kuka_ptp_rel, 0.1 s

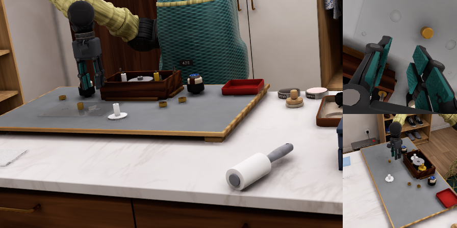R joints 132 29 48 88 -53 -76 40, 816 -167 112, 1 0 -100, 0 -100 0, 36. Torso joints 449. Camera 2530 615 540, -91 -28 -29, -25 96 -13

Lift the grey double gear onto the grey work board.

PTP_REL {A1 1.23, A2 -0.58, A3 0.41, A4 2.08, A5 0.71, A6 0.37, A7 2.08}
SET_torso({t1 -1.3})
